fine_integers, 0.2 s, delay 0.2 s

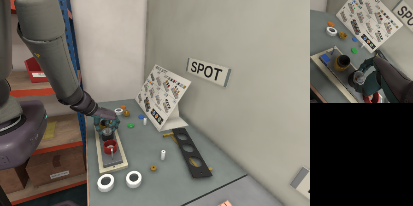R 365 77 74, 3 1 -100, 97 26 3, 38, tips 15 19 124, 24 72 125, 6 72 125, -10 43 56, -22 42 51. Base. Camera 320 -479 472, 40 81 -43, 91 -40 7
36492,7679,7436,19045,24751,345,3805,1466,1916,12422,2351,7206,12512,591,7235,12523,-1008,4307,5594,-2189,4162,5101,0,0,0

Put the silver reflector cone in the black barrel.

37185,8577,8841,18842,24920,331,5267,1461,1249,12430,2349,8038,12527,592,8075,12533,-1008,4257,5894,-2139,3962,5301,-9,-7,1
